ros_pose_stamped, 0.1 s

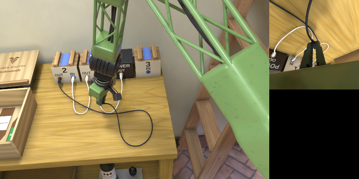R 843 -7 909, 26 6 -96, -28 96 -2, 11. Base. Camera 141 390 1697, 57 -47 -68, -67 -74 -5
pose: {position: {x: 0.8432, y: -0.0067, z: 0.9091}, orientation: {x: -0.141, y: 0.981, z: 0.011, w: 0.135}}
gripper: {position: 0.0110}
base: {forward: 0.0000, left: 0.0000, turn_left: 0.000}

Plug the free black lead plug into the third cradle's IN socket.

pose: {position: {x: 0.8371, y: -0.0490, z: 0.9071}, orientation: {x: -0.061, y: 0.989, z: -0.009, w: 0.137}}
gripper: {position: 0.0000}
base: {forward: 0.0001, left: -0.0001, turn_left: 0.000}
